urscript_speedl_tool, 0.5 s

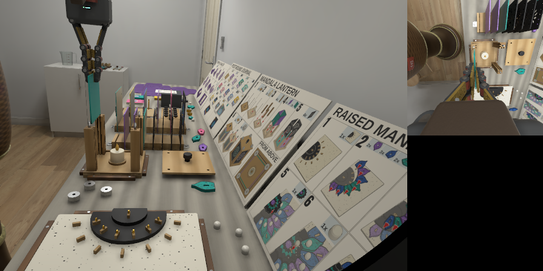R -268 106 670, 0 100 0, 99 0 14, 2. Base. Camera 359, 3 34 94, 100 -9 0

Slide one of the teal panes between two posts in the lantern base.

speedl(in_tool([0.001, 0.000, 0.016, 0.00, 0.00, 0.00]), a=5)
rq_move(255)
set_base([0.000, 0.000, 0.000])
